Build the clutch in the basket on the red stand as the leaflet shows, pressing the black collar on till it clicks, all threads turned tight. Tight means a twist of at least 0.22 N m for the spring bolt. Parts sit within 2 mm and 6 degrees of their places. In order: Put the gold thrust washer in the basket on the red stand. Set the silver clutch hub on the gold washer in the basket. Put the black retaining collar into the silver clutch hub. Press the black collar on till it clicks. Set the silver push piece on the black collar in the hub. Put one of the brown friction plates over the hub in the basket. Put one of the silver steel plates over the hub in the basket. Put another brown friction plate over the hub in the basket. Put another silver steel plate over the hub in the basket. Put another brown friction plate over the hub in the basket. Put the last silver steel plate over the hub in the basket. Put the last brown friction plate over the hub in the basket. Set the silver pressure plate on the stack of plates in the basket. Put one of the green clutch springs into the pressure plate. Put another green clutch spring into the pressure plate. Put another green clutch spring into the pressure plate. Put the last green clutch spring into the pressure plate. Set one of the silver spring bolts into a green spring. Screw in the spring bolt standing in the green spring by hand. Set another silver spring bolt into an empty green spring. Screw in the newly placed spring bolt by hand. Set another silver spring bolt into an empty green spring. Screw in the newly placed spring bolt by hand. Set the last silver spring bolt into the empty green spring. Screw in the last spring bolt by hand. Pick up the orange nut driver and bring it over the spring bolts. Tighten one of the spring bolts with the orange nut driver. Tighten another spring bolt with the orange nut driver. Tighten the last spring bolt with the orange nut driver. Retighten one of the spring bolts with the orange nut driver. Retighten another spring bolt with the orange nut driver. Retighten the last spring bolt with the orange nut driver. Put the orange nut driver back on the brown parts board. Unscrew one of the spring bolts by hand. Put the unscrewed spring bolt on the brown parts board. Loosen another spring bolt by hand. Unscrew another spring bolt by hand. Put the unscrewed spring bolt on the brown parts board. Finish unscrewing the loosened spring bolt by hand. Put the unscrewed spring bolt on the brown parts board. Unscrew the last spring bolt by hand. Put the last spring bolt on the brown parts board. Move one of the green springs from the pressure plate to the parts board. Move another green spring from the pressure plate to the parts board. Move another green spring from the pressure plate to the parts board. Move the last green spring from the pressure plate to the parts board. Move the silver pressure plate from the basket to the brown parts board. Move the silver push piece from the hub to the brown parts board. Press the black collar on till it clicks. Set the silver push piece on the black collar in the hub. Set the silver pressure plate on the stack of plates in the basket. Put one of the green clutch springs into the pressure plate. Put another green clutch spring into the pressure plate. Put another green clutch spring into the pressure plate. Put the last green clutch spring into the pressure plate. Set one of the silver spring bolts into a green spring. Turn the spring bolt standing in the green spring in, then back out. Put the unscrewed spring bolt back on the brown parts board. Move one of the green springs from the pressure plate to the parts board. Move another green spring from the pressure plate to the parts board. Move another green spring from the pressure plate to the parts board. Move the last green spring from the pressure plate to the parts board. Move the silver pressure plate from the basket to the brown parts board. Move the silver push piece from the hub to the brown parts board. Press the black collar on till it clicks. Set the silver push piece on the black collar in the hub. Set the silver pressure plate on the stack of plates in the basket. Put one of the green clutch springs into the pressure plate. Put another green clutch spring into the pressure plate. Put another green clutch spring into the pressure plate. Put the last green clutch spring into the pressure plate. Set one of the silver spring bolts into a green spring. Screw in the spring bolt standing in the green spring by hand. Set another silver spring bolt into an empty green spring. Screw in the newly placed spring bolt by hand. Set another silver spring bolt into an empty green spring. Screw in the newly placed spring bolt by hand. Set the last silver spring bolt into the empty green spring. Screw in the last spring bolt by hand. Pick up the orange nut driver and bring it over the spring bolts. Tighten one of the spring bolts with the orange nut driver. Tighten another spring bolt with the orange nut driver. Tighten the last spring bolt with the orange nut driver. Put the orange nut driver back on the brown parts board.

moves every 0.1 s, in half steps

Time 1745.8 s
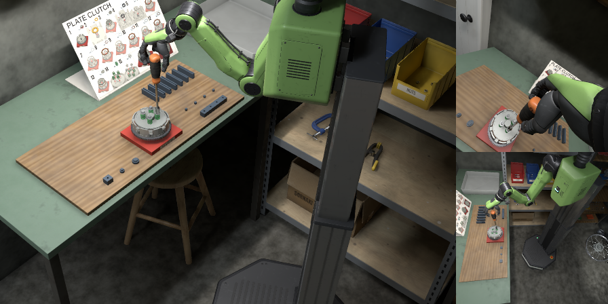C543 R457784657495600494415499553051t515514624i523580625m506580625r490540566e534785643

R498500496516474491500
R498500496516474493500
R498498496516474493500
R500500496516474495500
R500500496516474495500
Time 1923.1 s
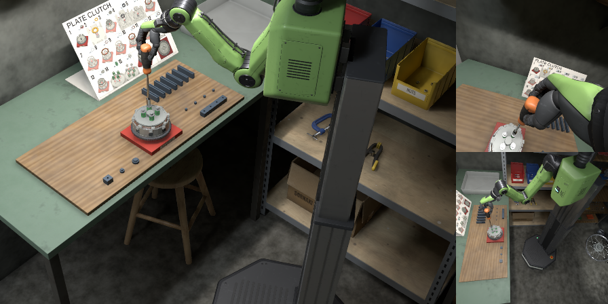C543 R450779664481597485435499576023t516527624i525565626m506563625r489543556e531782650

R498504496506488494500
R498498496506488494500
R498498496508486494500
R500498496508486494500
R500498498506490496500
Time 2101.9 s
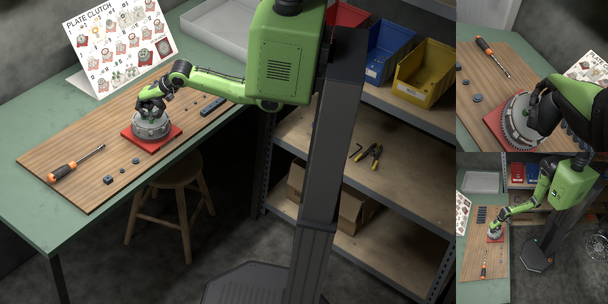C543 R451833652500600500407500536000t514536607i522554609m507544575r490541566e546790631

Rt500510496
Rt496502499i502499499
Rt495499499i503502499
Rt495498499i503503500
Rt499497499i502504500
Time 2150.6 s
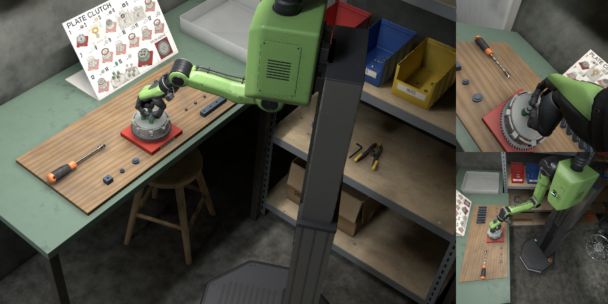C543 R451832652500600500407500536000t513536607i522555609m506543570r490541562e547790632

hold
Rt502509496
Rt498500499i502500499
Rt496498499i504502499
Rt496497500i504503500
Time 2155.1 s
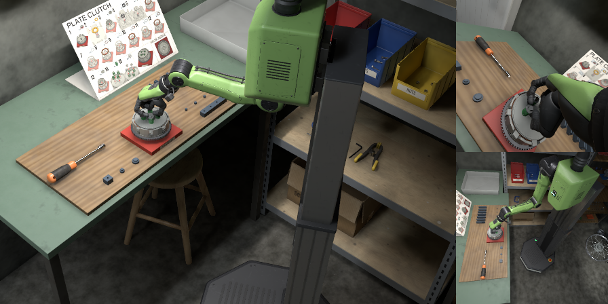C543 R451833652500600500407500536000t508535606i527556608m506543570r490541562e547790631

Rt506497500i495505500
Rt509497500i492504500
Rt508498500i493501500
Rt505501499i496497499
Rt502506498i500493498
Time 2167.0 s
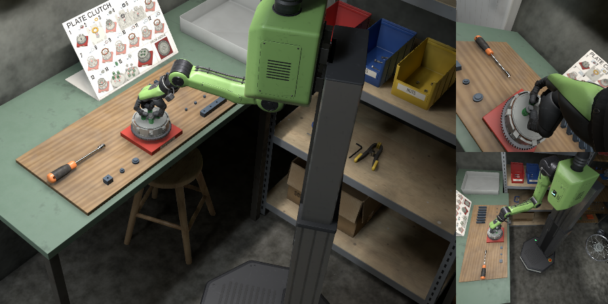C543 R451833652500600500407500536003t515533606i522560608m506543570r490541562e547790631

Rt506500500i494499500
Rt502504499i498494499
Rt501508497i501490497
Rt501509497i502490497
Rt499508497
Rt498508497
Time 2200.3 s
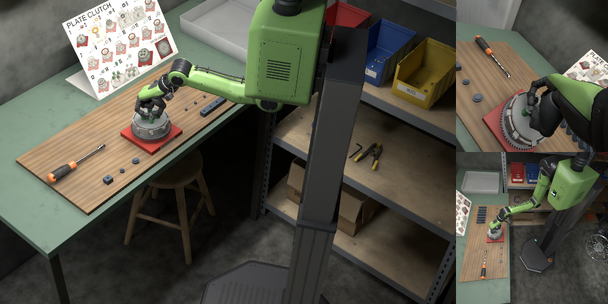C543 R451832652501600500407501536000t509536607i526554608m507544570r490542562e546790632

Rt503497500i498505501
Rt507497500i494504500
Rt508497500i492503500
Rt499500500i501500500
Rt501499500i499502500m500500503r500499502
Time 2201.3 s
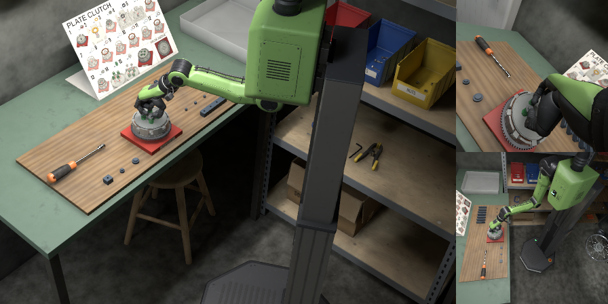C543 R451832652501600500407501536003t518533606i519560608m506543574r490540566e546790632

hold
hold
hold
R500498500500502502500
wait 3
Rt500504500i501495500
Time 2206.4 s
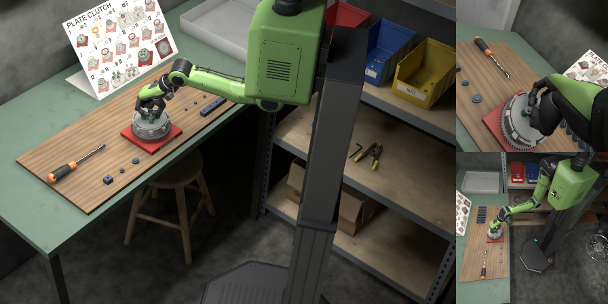C543 R451832652500600500407500537000t511538607i524553609m506544569r490542562e547790632

Rt497496500i504503500
Rt500496500i501504500
Rt505497500i496505500
Rt509497500i492504500
Rt509498500i492503500
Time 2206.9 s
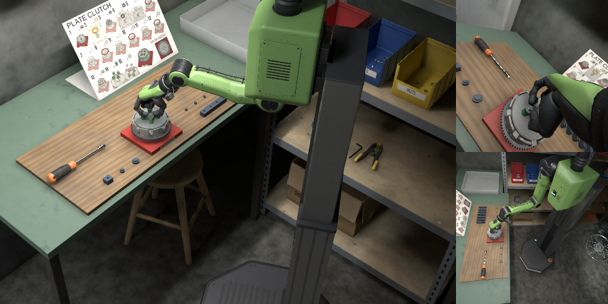C543 R451832652500600500407500537003t513533607i523559609m506544569r490542562e547790632

Rt505501499i495498499
Rt502505498i499493498
Rt500509498i501490497
Rt499508498i502490497
hold
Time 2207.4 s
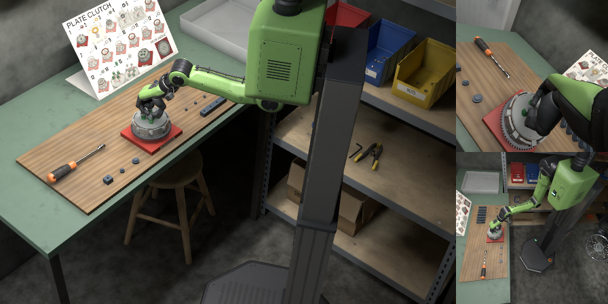C543 R451832652499600500407500537000t518535607i519555608m506544569r490542562e547790632

Rt499508497
Rt498508496
hold
Rt498509496
Rt498509496i502492496
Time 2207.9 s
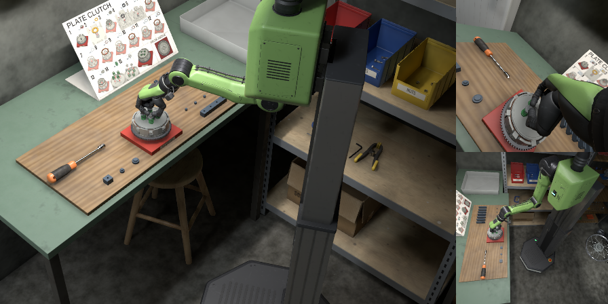C543 R451832652499600500407500537000t516535607i520555609m506544569r490542562e547790632

Rt498510496i502491496
hold
Rt496502499i501498499
Rt496499499i502501499
Rt496498499i503503499
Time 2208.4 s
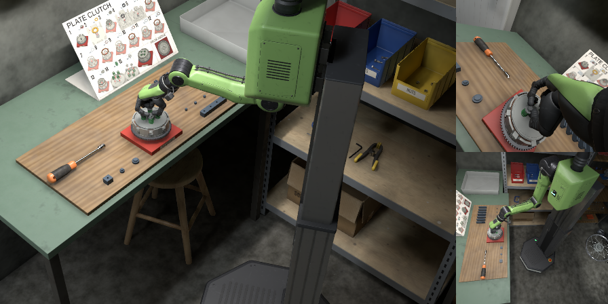C543 R451832652500600500407500537000t510537607i525553608m506544569r490542562e547790632

Rt498497500i502504500
Rt503497500i498505500
Rt507497500i493504500
Rt509498500i491503500
Rt507500500i494500500
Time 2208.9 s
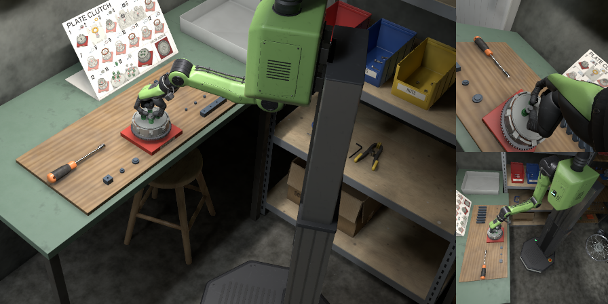C543 R451832652500600500407500537004t515532607i521559608m506544569r490542562e547790632

Rt504503499i498496499
Rt501507498i501491498
Rt500509497i501490497
Rt498508497i501492497
hold
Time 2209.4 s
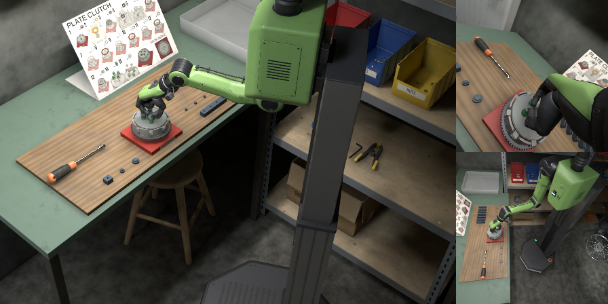C543 R451832652500600500407500537000t518535607i519555608m506544569r490542562e547790632

Ri502492496m500500501
Rt498509496
R500502500i502491496
Rt498510496i502491496
hold
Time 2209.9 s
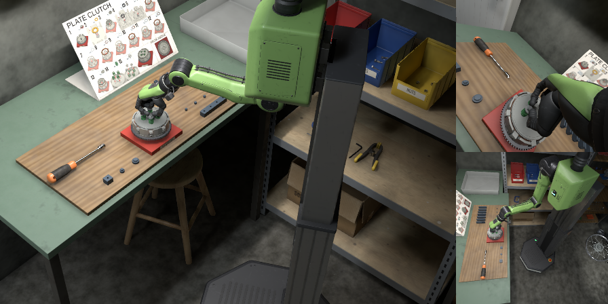C543 R451832652499600500407500537000t514535608i523555609m506544570r490542562e547790632

hold
Rt501510496i498491495
Rt498500499i502500499
Rt496498500i503502500
Rt497497500i503503500
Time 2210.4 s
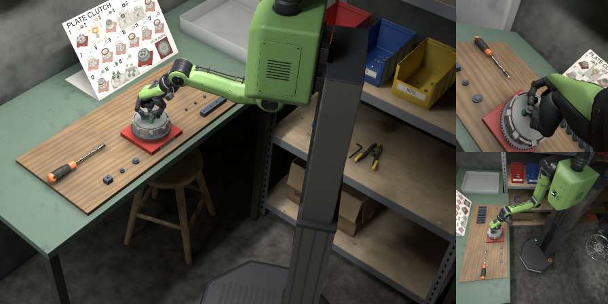C543 R451832652500600500407500537000t509536607i526554608m506544570r490542562e547790632

Rt501497500i500504500
Rt506497500i495505500
Rt509497500i491504500
Rt508499500i493502500
Rt505502499i496497499
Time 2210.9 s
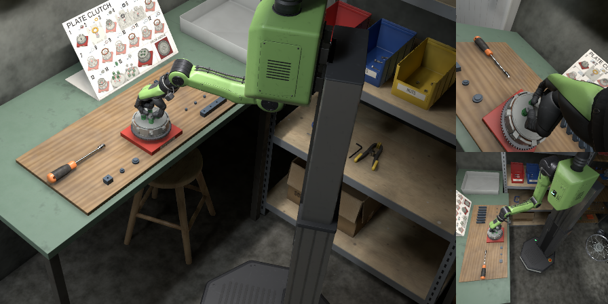C543 R451832652500600500407500537004t518532607i519560608m506544570r490542562e547790632

Rt502506498i500492498
Rt500509497i501490497
Rt499508498i502491497
hold
Rt498508497
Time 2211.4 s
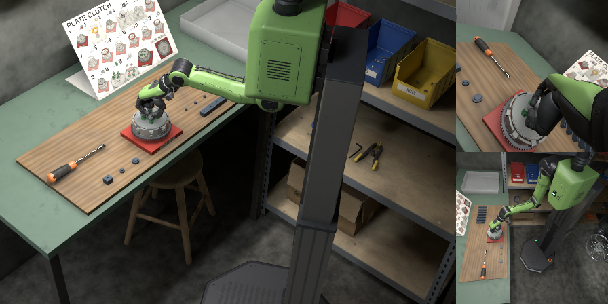C543 R451832652500600500407500537000t517535608i520555609m506544570r490542562e547790632

Rt498509496
Ri501492495
Rt498509495i501491495
Rt499510495
hold
Rt501510496i500491496
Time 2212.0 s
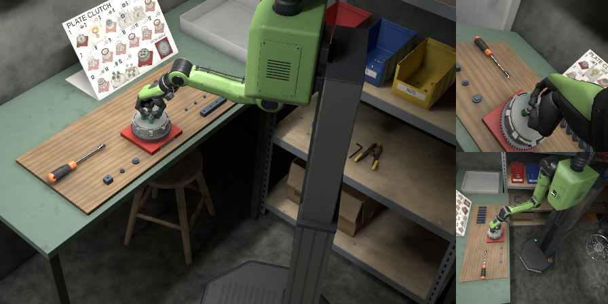C543 R451832652500600500407500537000t513536607i522554609m506544570r490542562e547790632

Rt497501499i503498499
Rt495499499i504501499
Rt496498499i504503499
Rt499497500i502504500
Rt504497500i497504500
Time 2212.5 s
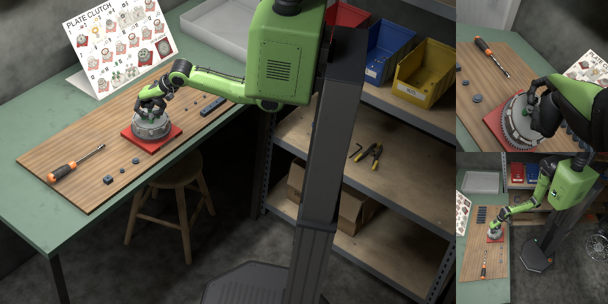C543 R451832652500600500407500537001t509535606i527557608m506544570r490542562e547790632

Rt508497500i492504500
Rt509498500i491503500
Rt506500500i495499500
Rt503504499i499494499
Rt501508498i501490498
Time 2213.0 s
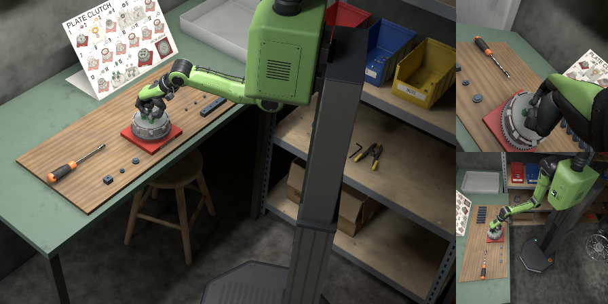C543 R451832652500600500407500537001t518534606i519556608m506544570r490542562e547790632

Rt501509497i502490497
Rt499508497
hold
Rt498508496i501492495
Rt498509496
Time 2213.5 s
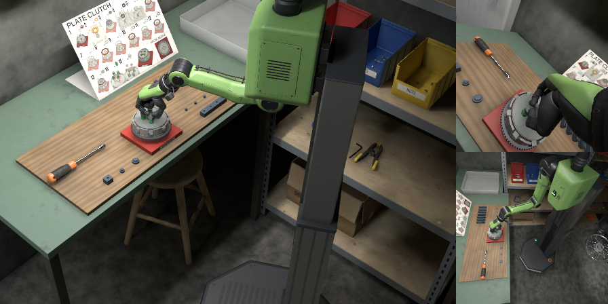C543 R451832652500600500407500537000t516535607i520555609m506544570r490542562e547790632

hold
Rt499509496i502491496
Rt499510496
Rt499510496
hold
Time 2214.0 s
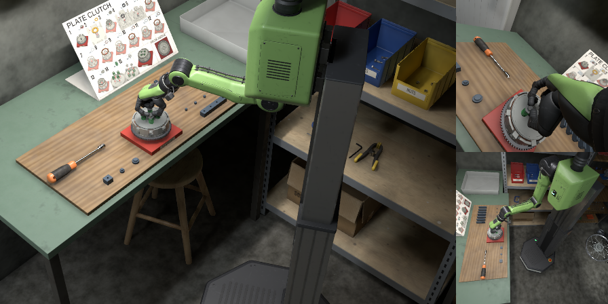C543 R451832652500600500407500537000t513536607i525553609m506544570r490542562e547790632

Rt496500499i502501499
Rt495498499i503503499
hold
Rt501497500i498504500
Rt507497500i494504500
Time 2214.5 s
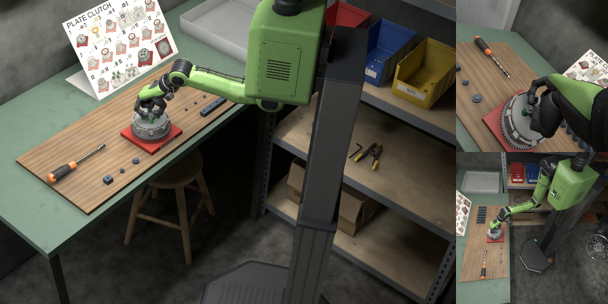C543 R451832652500600500407500537001t510534606i526557608m506544570r490542562e547790632

Rt510497500i492504500
Rt508499500i494501500
Rt504502499i497497499
Rt501507498i500492498
Rt500509497i501490497
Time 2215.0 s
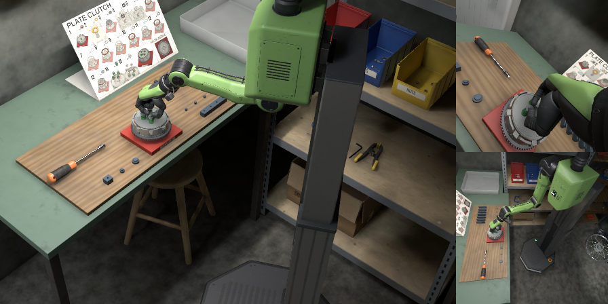C543 R451832652500600500407500537001t519534606i519556607m506544570r490542562e547790632

Rt498508498i501491498
hold
Ri502492496
Rt499509496
hold
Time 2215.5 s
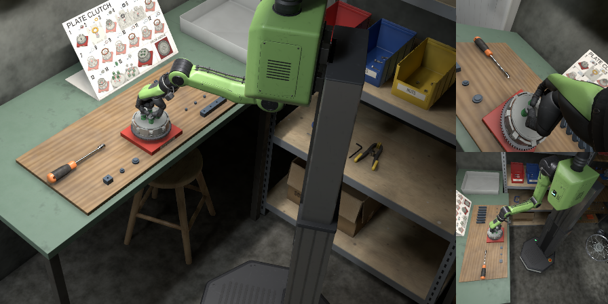C543 R451832652499600500407500537000t516535608i520555609m506544570r490542562e547790632

Rt499509496
Ri501492496
hold
Rt499510495
Rt497500499i502500499
Rt496499499i504502499
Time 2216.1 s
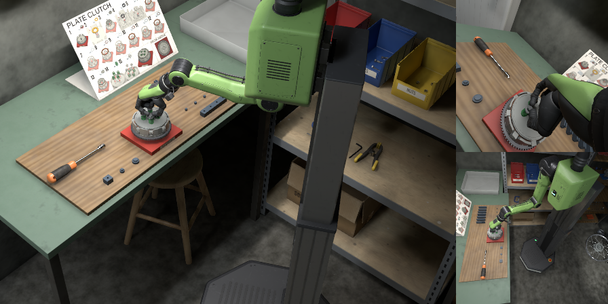C543 R451832652500600500407500537000t513536607i522555609m506544570r490542562e547790632

Rt498498499i504504499
Rt500498500i501504500
Rt504498500i497503501
Rt506498500i494502500
Rt506498500i494501500
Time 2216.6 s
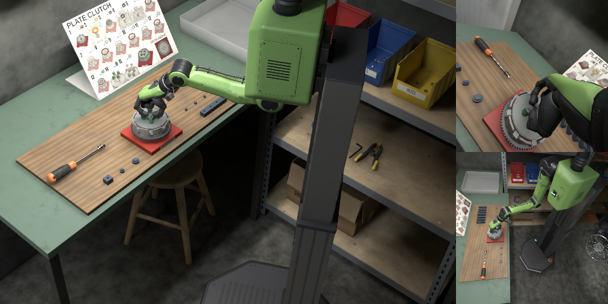C543 R451832652500600500407500537004t515533606i522560608m506544570r490542562e547790632

Rt504501499i497498499
Rt502505499i500493499
Rt500509497i501490497
Rt498508498i501490497
Rt498508497
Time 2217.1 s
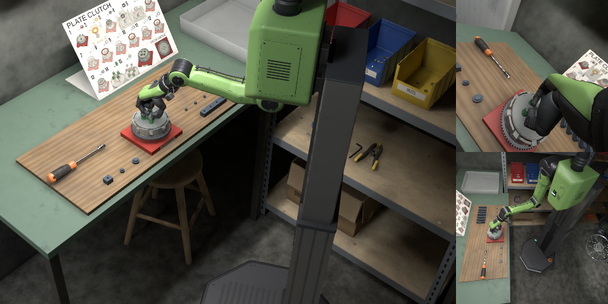C543 R451832652499600500407500537000t518534607i519555608m506544570r490542562e547790632

hold
hold
Rt499508496
Ri502492495
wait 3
Rt498500500i501500500
Rt498499499i502502499
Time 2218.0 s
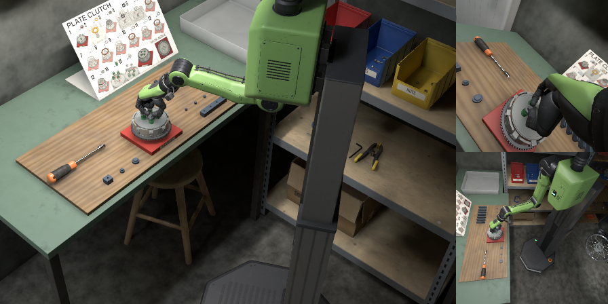C543 R451832652500600500407500537000t516535607i520555608m506544570r490542562e547790632

Rt498498499i502504500
Rt500498499
Rt502498500i499503500
Rt503499500i497501500
Rt504499500i497501500
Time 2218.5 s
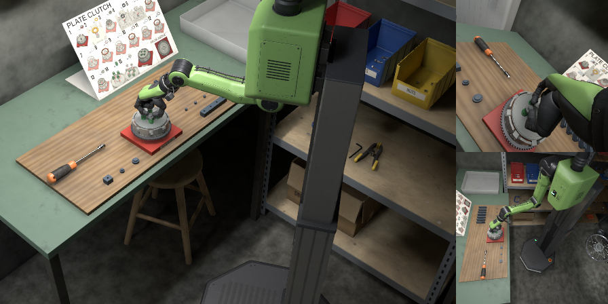C543 R451832652500600500407500537004t517532606i519560608m506544570r490542562e547790632

Rt502500500i498499500
Rt501503499i500495499
Rt500507498i501491497
Rt500510498i501490497
Rt498508498i501492497
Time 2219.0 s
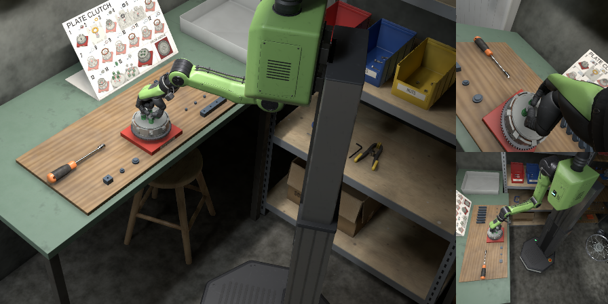C543 R451832652499600500407500537000t518535607i519556608m506544570r490542562e547790632

Rt499508497
hold
hold
hold
Rt499508496
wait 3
Rt500499500i501501500
Rt500498499i501504499
Rt500497499
hold
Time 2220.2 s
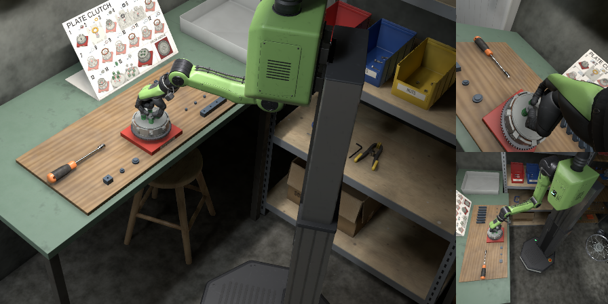C543 R451832652500600500407500537003t517533606i519558608m506544570r490542562e547790632

Rt501498500i499502500
Rt502499500
Rt502500500i499500500
Rt501503500i500497500
Rt501506499i501492499
Rt500509497i501489497
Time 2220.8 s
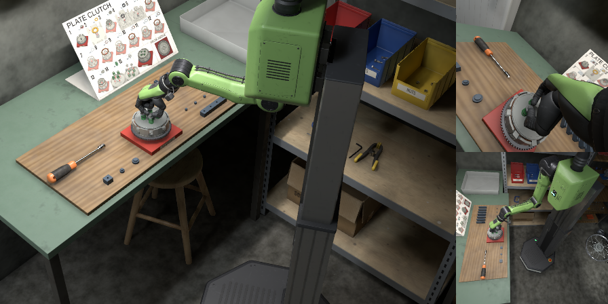C543 R451832652500600500407500537001t519534606i519556608m506544570r490542562e547790632

Rt498508498i501491497
Rt499508497
hold
Ri502492496
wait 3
Rt499508496
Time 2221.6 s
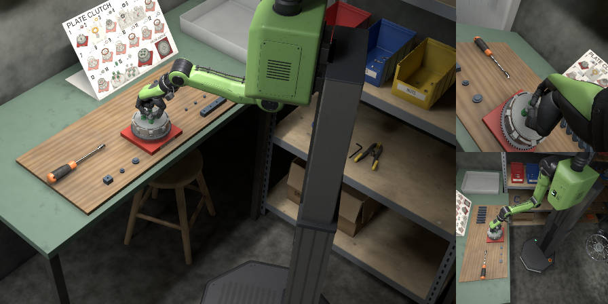C543 R451832652500600500407500537000t517535607i520555609m506544570r490542562e547790632

hold
Rt501507496i500493496
Rt501503498i499498498
Rt501499499i499503499
Rt501497499i500505499
Ri500504500
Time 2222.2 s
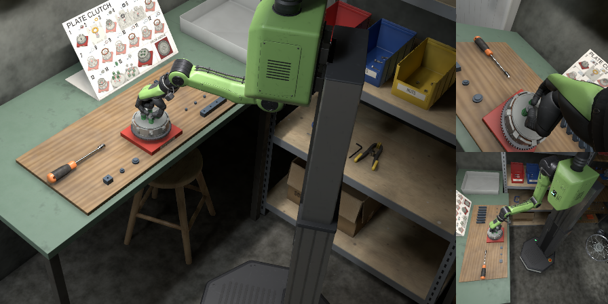C543 R451832652500600500407500537003t518533606i519559608m506544570r490542562e547790632

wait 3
Ri500501500
Ri499503500m500500502r500499503
Rm500500504r500499504
Rt499500500i499501500m500499503r500499504
Rm500500502
